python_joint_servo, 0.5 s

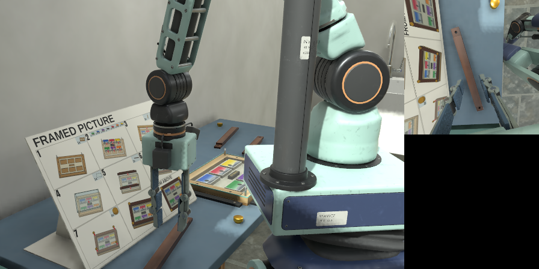R joints -91 30 -19 137 32 18 69, 122 310 79, 0 -1 -100, -42 -91 0, 41. Torso joints 414. Base. Camera -718 364 516, 95 -13 -29, -13 -99 2
arm.servo_j([-1.592, 0.525, -0.333, 2.383, 0.555, 0.306, 1.202])
arm.gripper.move(0.041)
torso.move(0.414)
base.move(0.000, 0.000, 0.000)

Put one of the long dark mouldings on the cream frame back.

arm.servo_j([-1.581, 0.598, -0.244, 2.360, 0.616, 0.244, 1.204])
